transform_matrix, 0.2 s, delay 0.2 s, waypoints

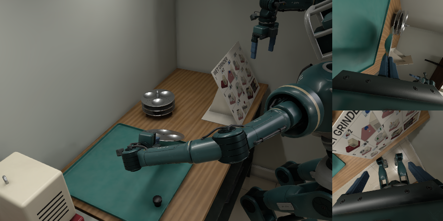R 352 -16 326, 0 0 -100, 0 -100 0, 110. L 361 563 134, 52 -76 -39, 22 -32 92, 2. Base. Camera -335 999 809, 68 -48 -55, -60 -80 -5
right matrix: 1.000 0.000 0.000 0.352 0.000 -1.000 0.001 -0.016 0.000 -0.001 -1.000 0.326; gripper: 0.110
left matrix: 0.825 0.217 0.523 0.361 0.566 -0.319 -0.760 0.563 0.002 0.922 -0.386 0.134; gripper: 0.002
base: 0.000 0.000 0.000

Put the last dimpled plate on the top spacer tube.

left matrix: 0.819 0.183 0.543 0.434 0.573 -0.271 -0.773 0.517 0.006 0.945 -0.327 0.191; gripper: 0.000
